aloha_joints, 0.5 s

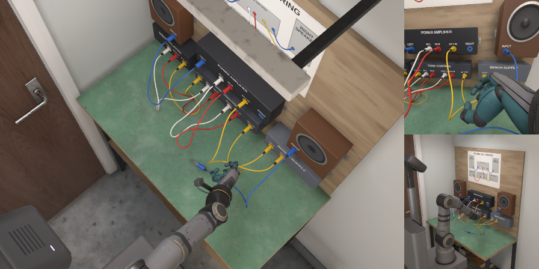R joints -2 -3 6 134 111 19 -65, 477 151 175, 20 69 -69, 97 -25 3, 10, tips 15 24 91, 15 55 91, 6 37 63. Torso joints 539. Base. Camera 109 -168 1593, 26 28 -92, 74 -67 0
[-0.037, -0.044, 0.098, 2.335, 1.937, 0.334, -1.132, 0.12, 0.015, 0.024, 0.091, 0.015, 0.055, 0.091, 0.006, 0.037, 0.063, 0.539, 0.000, 0.000, 0.000]

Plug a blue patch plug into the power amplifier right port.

[0.003, 0.168, 0.059, 2.372, 1.776, 0.664, -1.403, 0.12, 0.015, 0.023, 0.090, 0.015, 0.055, 0.091, 0.006, 0.037, 0.063, 0.539, 0.000, 0.000, 0.000]
